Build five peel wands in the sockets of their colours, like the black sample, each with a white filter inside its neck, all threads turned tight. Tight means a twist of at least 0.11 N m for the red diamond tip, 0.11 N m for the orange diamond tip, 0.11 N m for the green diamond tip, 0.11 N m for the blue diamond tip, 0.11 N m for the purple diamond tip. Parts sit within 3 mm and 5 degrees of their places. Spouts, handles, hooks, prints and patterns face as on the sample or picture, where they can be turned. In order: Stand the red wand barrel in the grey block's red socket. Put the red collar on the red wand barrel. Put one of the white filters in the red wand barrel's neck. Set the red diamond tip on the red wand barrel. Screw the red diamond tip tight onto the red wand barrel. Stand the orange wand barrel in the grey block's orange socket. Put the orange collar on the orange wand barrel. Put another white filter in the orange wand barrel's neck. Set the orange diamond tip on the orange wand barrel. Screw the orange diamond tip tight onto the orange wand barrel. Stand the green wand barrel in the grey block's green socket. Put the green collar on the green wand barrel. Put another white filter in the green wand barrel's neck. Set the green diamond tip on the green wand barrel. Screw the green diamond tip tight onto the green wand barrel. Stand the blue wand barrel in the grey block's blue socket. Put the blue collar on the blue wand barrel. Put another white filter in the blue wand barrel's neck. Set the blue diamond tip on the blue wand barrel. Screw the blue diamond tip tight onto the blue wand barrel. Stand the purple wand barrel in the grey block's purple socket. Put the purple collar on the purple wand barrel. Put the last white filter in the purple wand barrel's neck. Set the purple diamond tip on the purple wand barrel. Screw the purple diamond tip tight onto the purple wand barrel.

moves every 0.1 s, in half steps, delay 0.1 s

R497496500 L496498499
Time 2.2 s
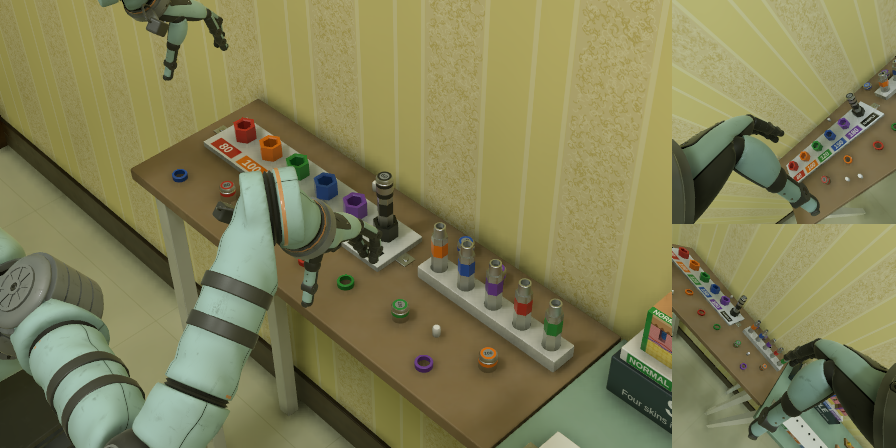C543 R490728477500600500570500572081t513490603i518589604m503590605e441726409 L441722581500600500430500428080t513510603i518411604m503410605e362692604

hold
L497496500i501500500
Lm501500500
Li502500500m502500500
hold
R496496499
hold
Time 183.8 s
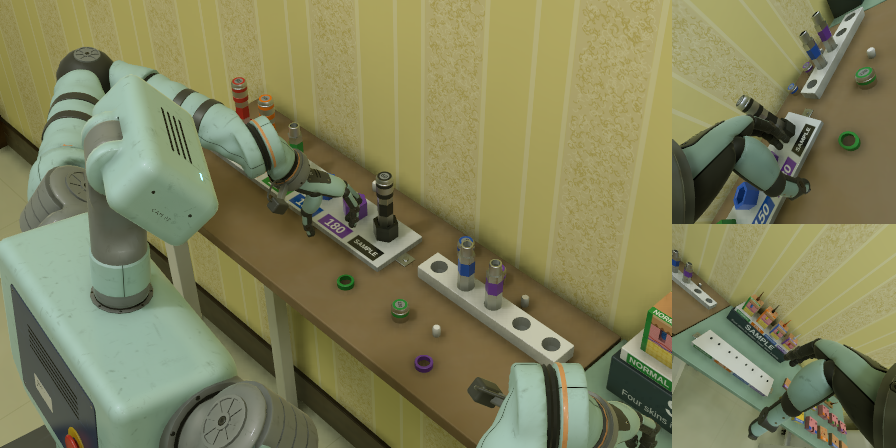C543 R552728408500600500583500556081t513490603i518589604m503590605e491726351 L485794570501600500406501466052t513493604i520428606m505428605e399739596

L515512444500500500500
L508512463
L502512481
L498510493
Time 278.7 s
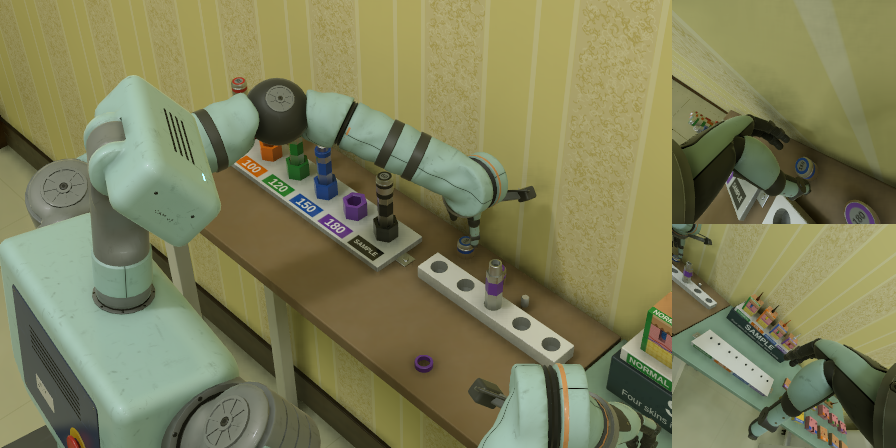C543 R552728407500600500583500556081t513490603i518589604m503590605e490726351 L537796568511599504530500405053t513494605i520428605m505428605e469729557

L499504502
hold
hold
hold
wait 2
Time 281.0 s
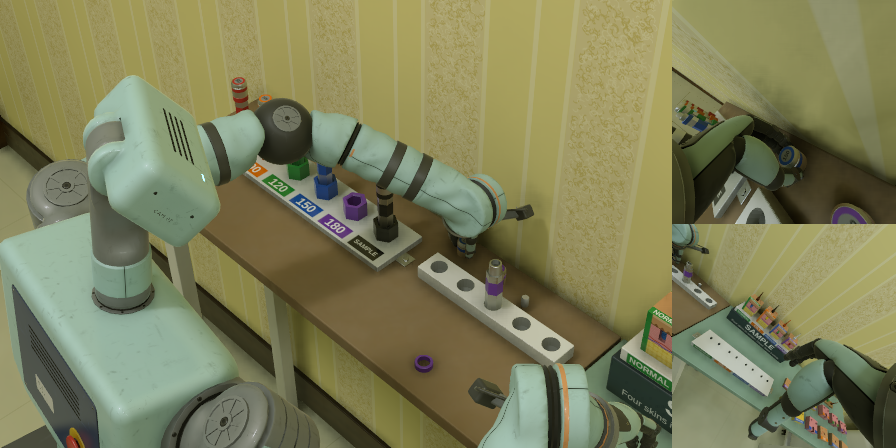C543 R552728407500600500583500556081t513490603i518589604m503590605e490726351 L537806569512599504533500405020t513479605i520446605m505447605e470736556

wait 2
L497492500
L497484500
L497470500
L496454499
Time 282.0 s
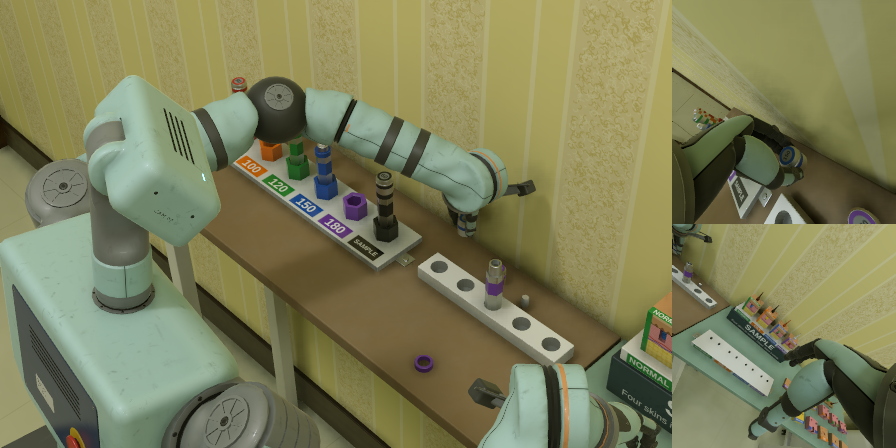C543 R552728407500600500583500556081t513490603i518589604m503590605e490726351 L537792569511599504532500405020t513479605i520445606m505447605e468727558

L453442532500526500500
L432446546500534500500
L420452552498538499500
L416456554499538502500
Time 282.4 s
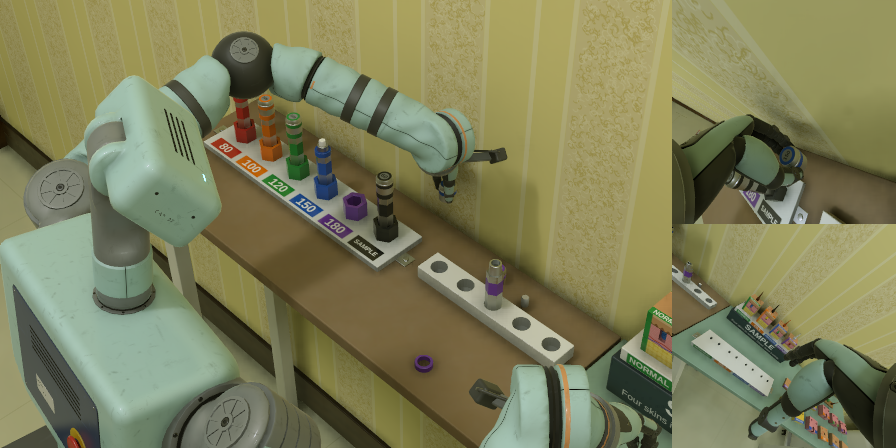C543 R552728407500600500583500556081t513490603i518589604m503590605e490726351 L528779575512599502513500401020t513479605i520445606m505447605e456716571

L416462554499538502500
L418466555500538500500
L416468557500538500500
L415470556499536502500
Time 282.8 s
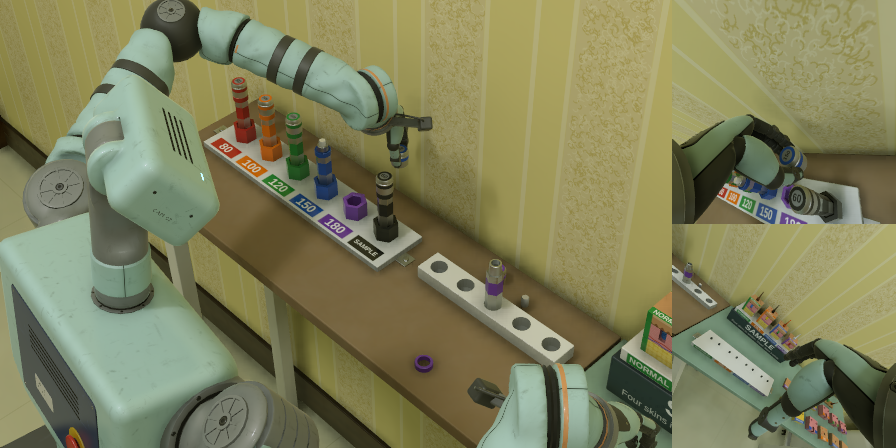C543 R552728407500600500583500556081t513490603i518589604m503590605e490726351 L510771587512599498484500401020t513479605i520445606m505447605e430712586

L412476556499536502500
L415482556500538500500
L427494550500538500500
L440506540500536500500
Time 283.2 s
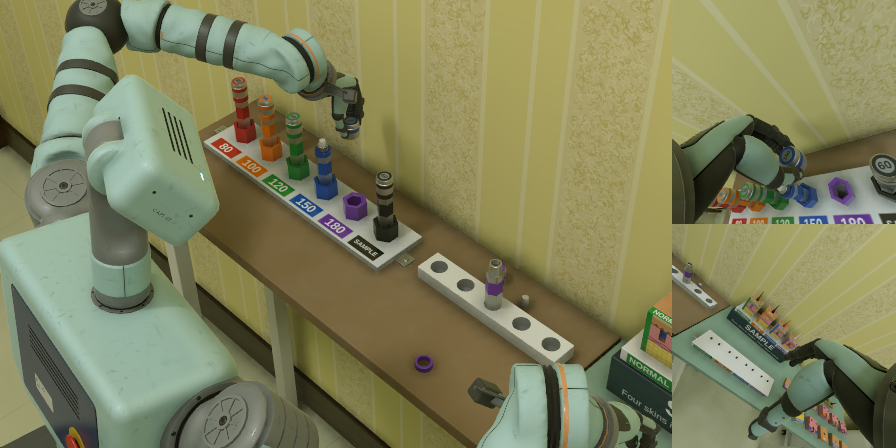C543 R552728407500600500583500556081t513490603i518589604m503590605e490726351 L492766599511599495457500410020t513479605i520445606m505447605e403714592

L462516524499532502500
L482524511500526503500
L494522505502516501500
L497514500500510500500
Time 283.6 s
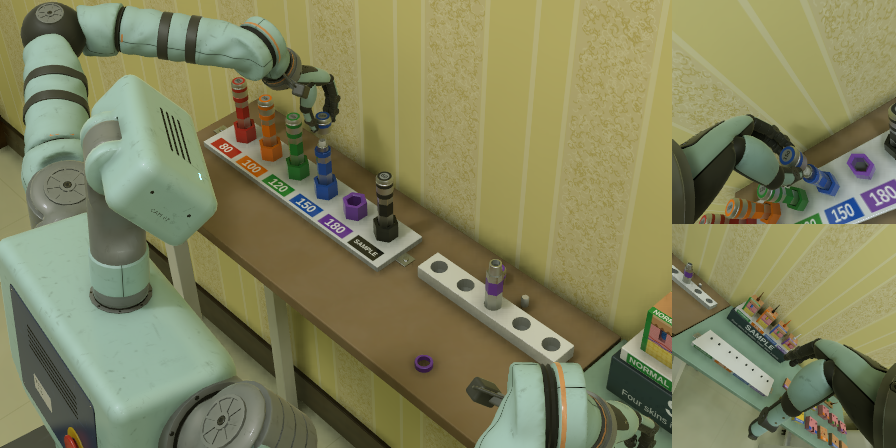C543 R552728408500600500583500556081t513490603i518589604m503590605e490726351 L483770605509599492436500423020t513479605i520445606m505447605e390716592

hold
L498498499
hold
hold
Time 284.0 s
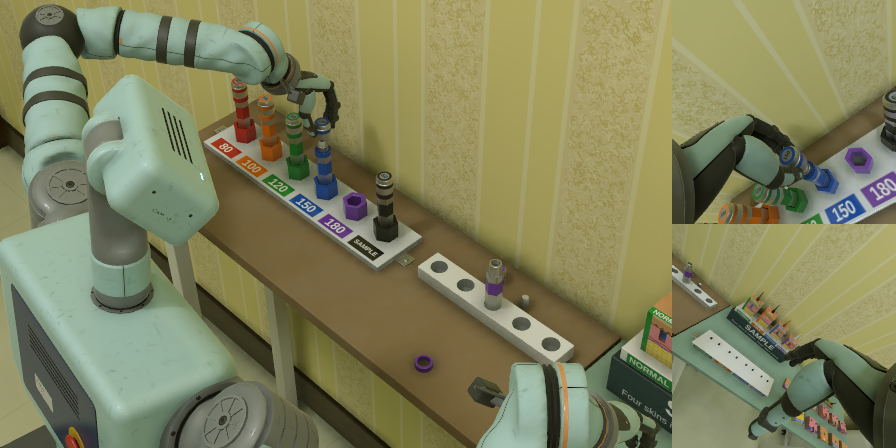C543 R552728408500600500583500556081t513490603i518589604m503590605e490726351 L483772605508599492433499426020t513479605i520445606m505447605e389717592

hold
hold
L498498499
hold
hold
L498496499
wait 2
L497504500500504500500
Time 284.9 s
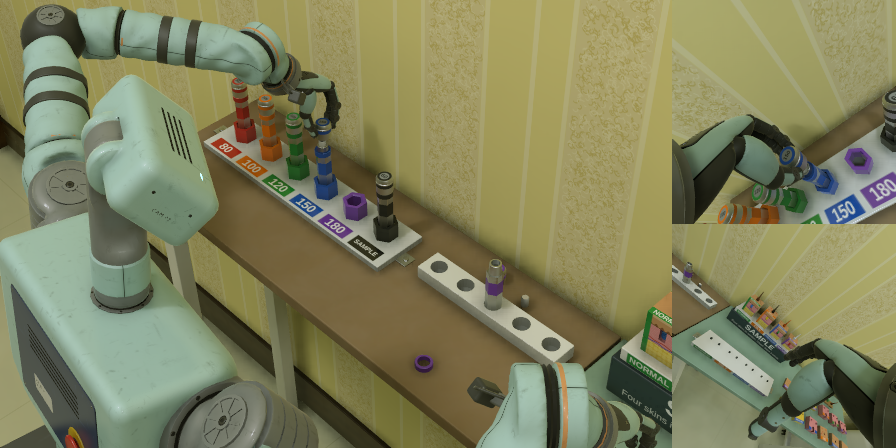C543 R552728408500600500583500556081t513490603i518589604m503590605e490726351 L483772605508599492433499426020t513479605i520445606m505447605e389717592

L496512502500508500500
L496514502
L497514500
L498514499
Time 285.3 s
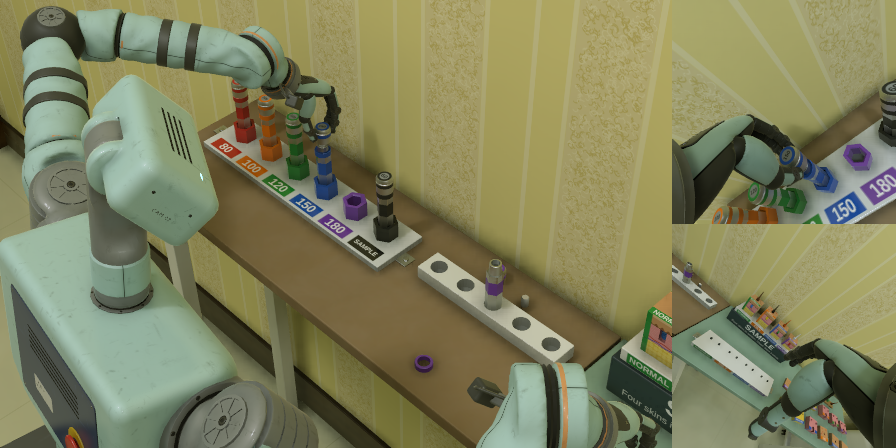C543 R552728408500600500583500556081t513490603i518589604m503590605e490726351 L483775606508599491430499428020t513479605i520445606m505447605e389718592

L498512499
L498508499
L497504500
L497502500
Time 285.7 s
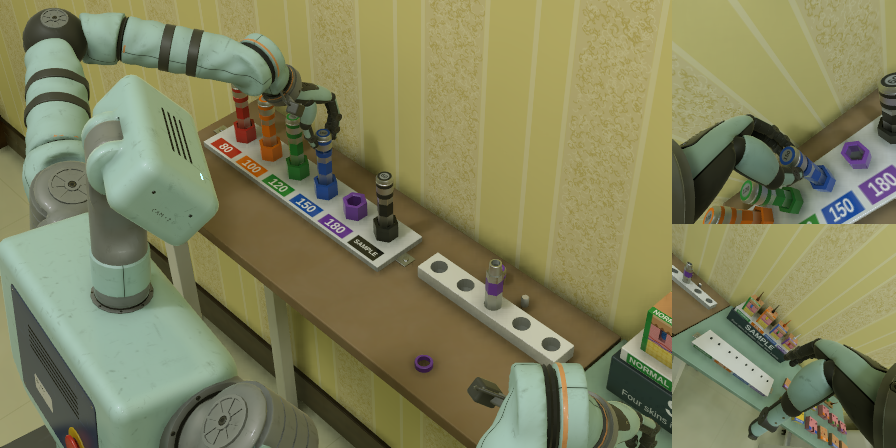C543 R552728408500600500583500556081t513490603i518589604m503590605e490726351 L483778606508599491430499428020t513479605i520445606m505447605e390719592

hold
hold
hold
L500500497505498504500t500495499i499504499m500502499e510492500
L498498496508494509500t499500500i500500501m500501500
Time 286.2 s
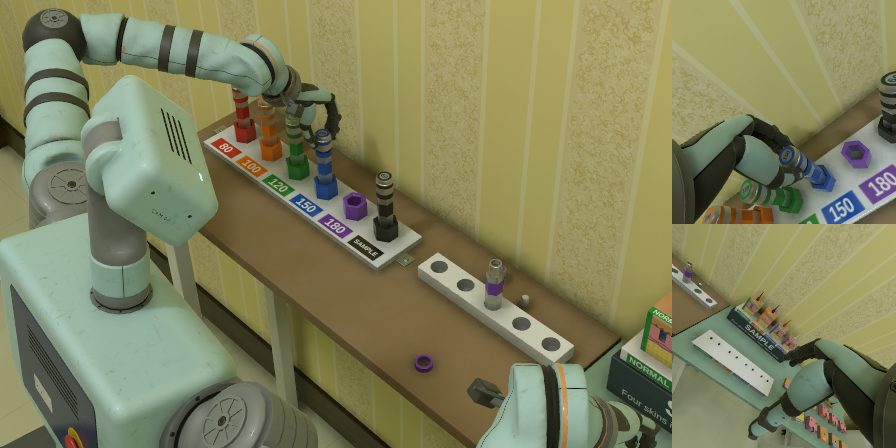C543 R552728407500600500583500556081t513490603i518589604m503590605e490726351 L483778606508599491430499428020t513479605i520445606m505447605e390719592

L498498496512490511500t500501500i500499500m500499500
L499498494512486511500t500501500i500498500m500498500
L498498496505466506500t501502500i500497499m500497500
L498498499500444503500t501503500i500497500m500497500
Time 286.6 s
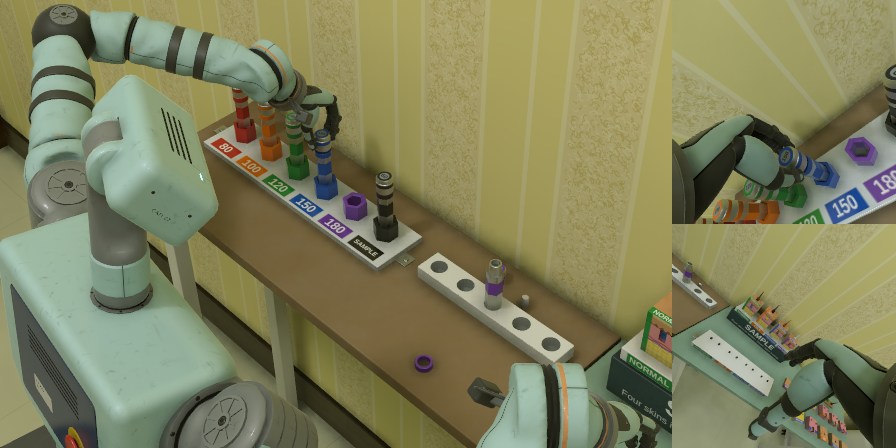C543 R552728408500600500583500556081t513490603i518589604m503590605e490726351 L483778605501600499436500423023t512481605i520444606m505446606e394717593

L498498499502432501500t501505500i500494500m500493500
L498498499502426501500t500502500
L498498499500424500500i500497500
L498496499500426500500t500499500m500499500
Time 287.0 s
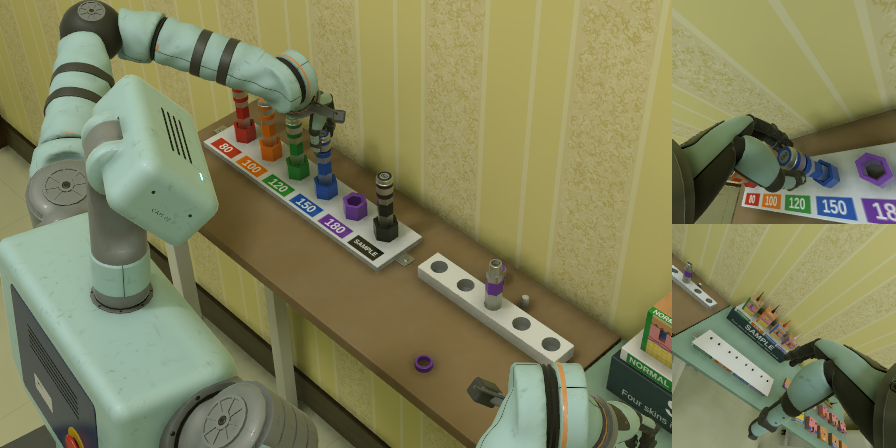C543 R552728408500600500583500556081t513490603i518589604m503590605e490726351 L482779605500600500479500402032t513484605i520439606m505440606e405716593

L498496499502438501500
L498496499502456501500
L497496500500476500500
hold
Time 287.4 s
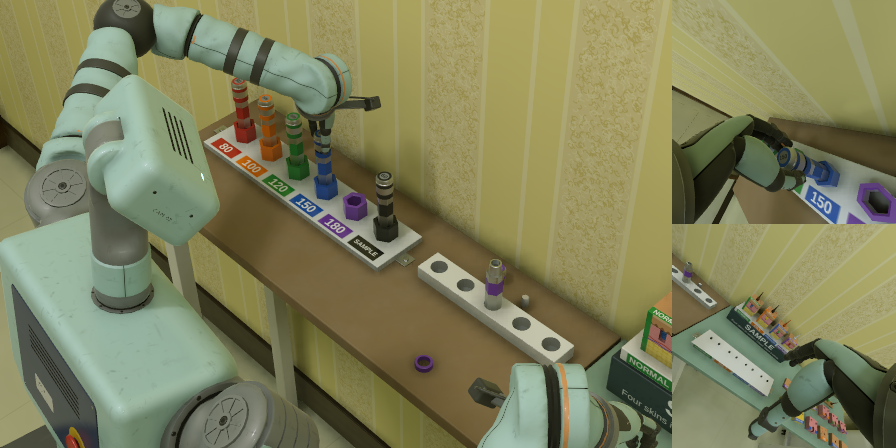C543 R552728407500600500583500556081t513490603i518589604m503590605e490726351 L483779605500600500524500403033t513484605i520438606m505438606e417714591

hold
hold
L498498499
L498498499500502500500t500494500i500507500m500506500
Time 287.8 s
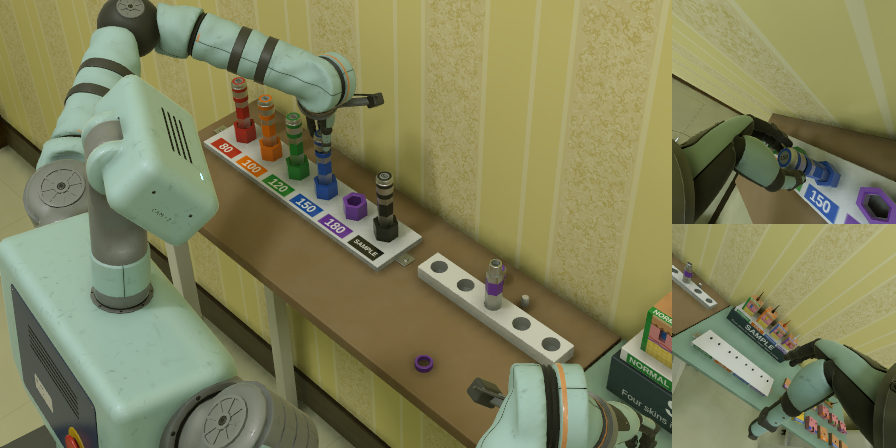C543 R552728407500600500583500556081t513490603i518589604m503590605e490726351 L483778605500600500528500404032t513483605i520438606m505438606e417713591

L498498499500504500500
L497498500500506500500t500494500i499507500m500506500
L497498500500510500500t500494500i499506500m500506500
L497498500500524500500t500497499i499503499m500502499
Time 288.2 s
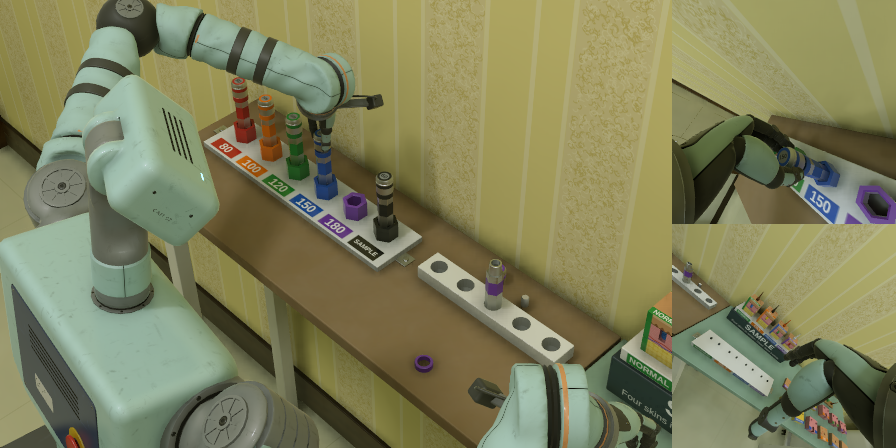C543 R552728407500600500583500556081t513490603i518589604m503590605e490726351 L483778605500600500524500403023t513479605i520444606m505444606e417714591

L497498500500540500500t500492497i500505498m500502498
L497498500498560499500t500488497i499506498m500503498e446510509
L497498500498580499500t500487497m500504498
L496496499501594498500
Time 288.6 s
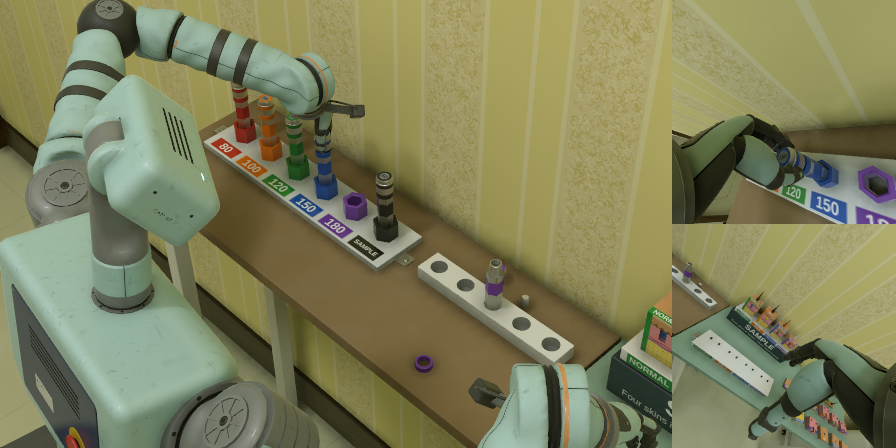C543 R552728407500600500583500556081t513490603i518589604m503590605e490726351 L483779605500600500488500401021t513478604i520445606m505445605e410715592

L496496499501598498500i499507498
L497498500498598499500t500489497
L497498500498598499500
L497496500498598499500
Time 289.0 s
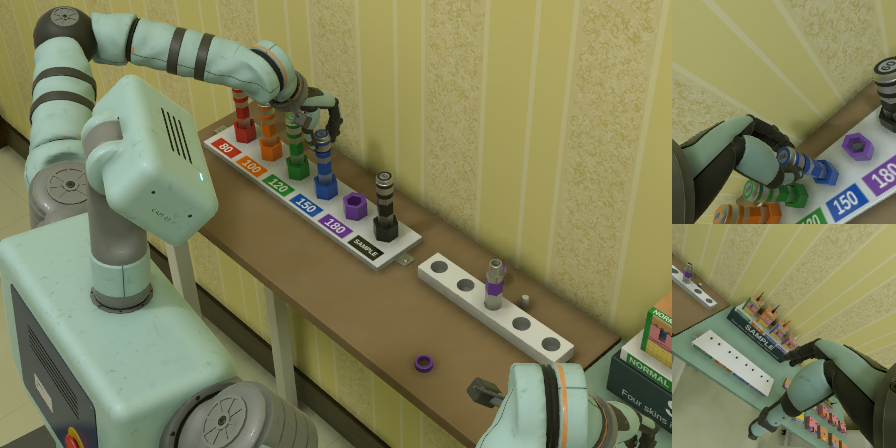C543 R552728407500600500583500556081t513490603i518589604m503590605e490726351 L483779605499600500431499428020t513478605i520445606m506445605e393719593

L497496500498598499500
L499498502498596499500
L499496502498596499500
L499496502498598499500e539526512
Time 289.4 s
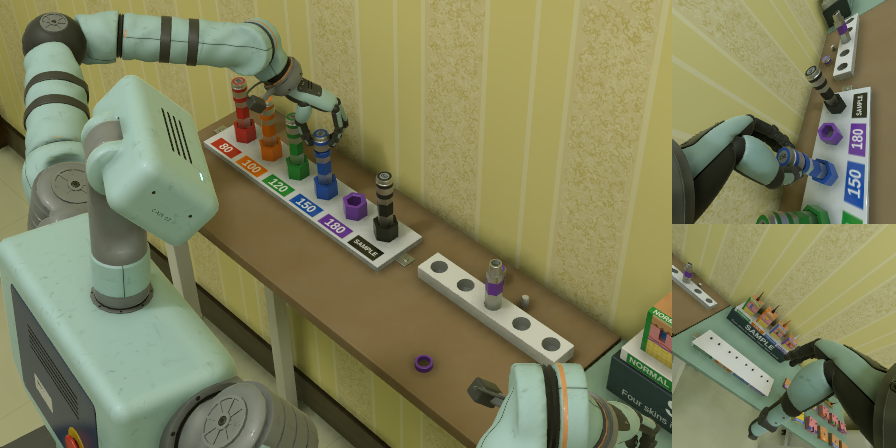C543 R552728407500600500583500556081t513490603i518589604m503590605e490726351 L482779605499600500400499502020t513478604i520445606m506445605e389721592

L498498499497598498500
L500496497498598499500
L498496499501598498500
L498496499500588500500e578542504
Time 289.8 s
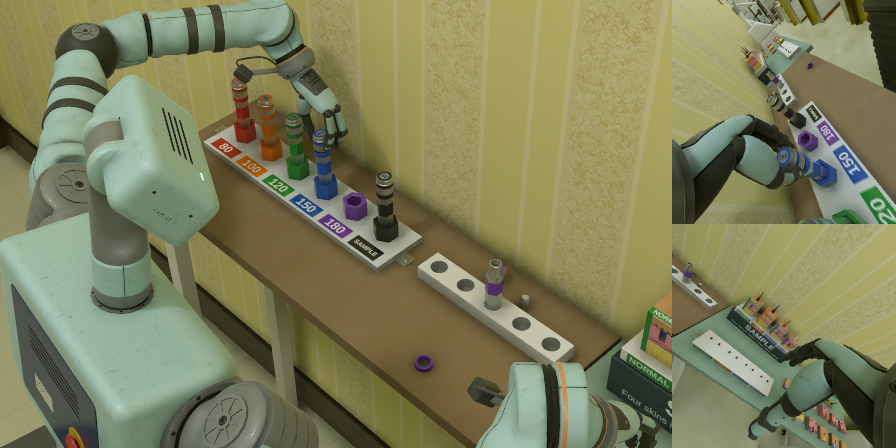C543 R552728408500600500583500556081t513490603i518589604m503590605e490726352 L482779605500600500427500569020t513478604i520445606m506445605e399727595

L498496499500568500500e567550501
L498498499500542500500e548542499
L498498499502518501500
hold
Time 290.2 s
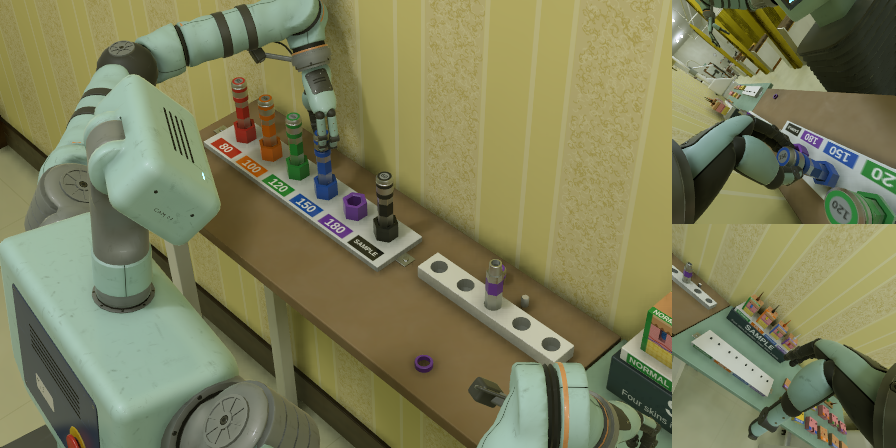C543 R552728408500600500583500556081t513490603i518589604m503590605e490726351 L483779605501600499462501593020t513478604i520445606m506445605e412736595

L496496499
hold
L497496500500498500500t500495499i500504499m500502500
L498496499500496500500t501500500i500501500m500501500
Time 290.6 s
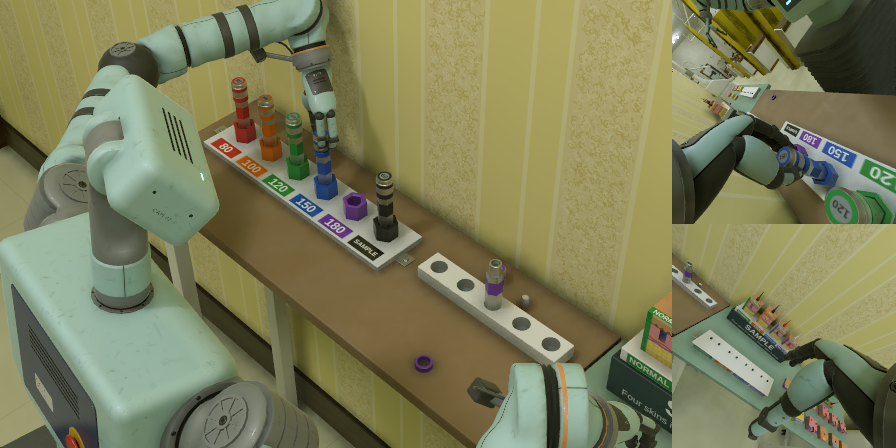C543 R552728407500600500583500556081t513490603i518589604m503590605e490726351 L483779605500600500464500593020t513478604i520445606m506445605e412737595

L498496499500492500500t500501500i500499500m500499500
L497498500500490500500t500501500i500498500m500498500
L497498500500476500500t500501500i500497500m500497500
L497496498500454500500t500502500i500497500m500497500
